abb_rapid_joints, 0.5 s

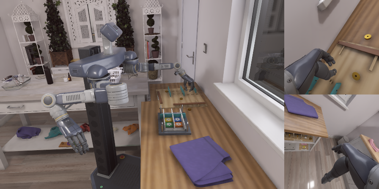R joints 44 101 89 111 -75 -115 -135, 140 -525 202, 0 0 -100, 96 -27 0, 96, tips 15 -12 123, 21 106 124, 4 106 125, -13 107 122, -28 104 102. L joints 89 74 -84 73 90 -58 -29, 473 536 93, 0 0 -100, -99 13 0, 16, tips 15 -31 124, 24 -63 126, 6 -62 125, -10 -40 66, -21 -39 60. Torso joints 532. Base. Camera 715 -1077 755, -36 84 -40, 93 37 -5
T_ROB_R: MoveAbsJ [44.5,100.7,89.1,110.9,-75.0,-114.8,-134.6], vmax, fine, tool0;
T_ROB_R: g_MoveTo 96.0;
T_ROB_R: Set_thumb [15.0,-12.0,123.1];
T_ROB_R: Set_index [21.1,105.7,124.2];
T_ROB_R: Set_middle [4.0,106.3,125.3];
T_ROB_R: Set_ring [-12.5,106.7,121.6];
T_ROB_R: Set_little [-28.1,104.4,102.2];
T_ROB_L: MoveAbsJ [88.6,74.0,-83.6,73.1,89.7,-57.6,-28.5], vmax, fine, tool0;
T_ROB_L: g_MoveTo 15.9;
T_ROB_L: Set_thumb [15.0,-31.4,124.3];
T_ROB_L: Set_index [23.7,-62.5,125.8];
T_ROB_L: Set_middle [5.8,-62.1,125.0];
T_ROB_L: Set_ring [-9.6,-40.3,65.9];
T_ROB_L: Set_little [-21.5,-39.1,59.7];
Set_torso [532.4];
Set_base [0.0,0.0,0.0];

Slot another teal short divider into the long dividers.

T_ROB_R: MoveAbsJ [44.5,100.8,89.0,110.8,-75.0,-114.9,-134.6], vmax, fine, tool0;
T_ROB_L: MoveAbsJ [76.1,77.4,-79.0,40.9,89.7,-53.7,-28.2], vmax, fine, tool0;
T_ROB_L: g_MoveTo 16.3;
T_ROB_L: Set_thumb [15.0,-31.2,124.4];
T_ROB_L: Set_little [-20.9,-39.5,59.1];
Set_base [0.0,-0.1,0.0];
